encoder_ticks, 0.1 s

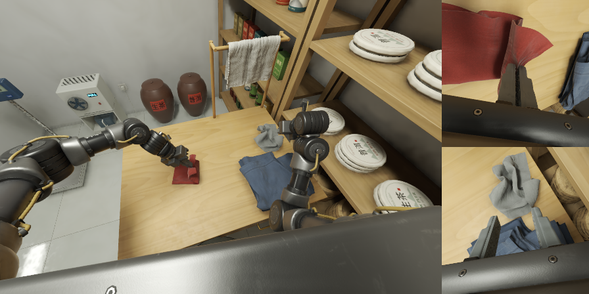R joints 17 -4 22 122 -19 -102 3, 540 -356 1021, 56 -12 -82, -17 -99 3, 45. L joints 65 27 -89 85 -54 -2 137, 511 80 887, -4 -49 -87, -7 -87 49, 3. Torso joints 861. Base. Head -9 54. Camera 122 -10 1547, 58 -9 -81, -15 -99 0
2236,1997,2295,3436,1834,892,2088,45,2782,2351,1035,3015,1428,2026,3602,3,861,0,0,2048,1951,2667

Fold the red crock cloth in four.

2236,1998,2295,3436,1834,892,2088,45,2776,2358,1037,3010,1438,2035,3587,0,861,0,0,2048,1950,2666
